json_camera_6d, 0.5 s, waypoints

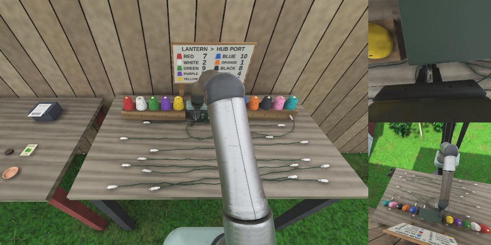R 69 -35 938, 0 53 85, 100 0 0, 12. Base. Head 0 46. Camera 704, 0 -70 -72
{"arm": {"position": [0.069, -0.035, 0.938], "rotation": [-0.002, -0.846, 0.533, 1.000, -0.004, -0.002], "gripper": 0.012}, "base": [0.000, 0.000, 0.000], "head": [0.000, 0.799]}

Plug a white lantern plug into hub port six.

{"arm": {"position": [0.069, -0.047, 0.949], "rotation": [-0.004, -0.842, 0.539, 1.000, -0.005, 0.000], "gripper": 0.000}, "base": [0.000, 0.000, 0.000], "head": [0.000, 0.799]}
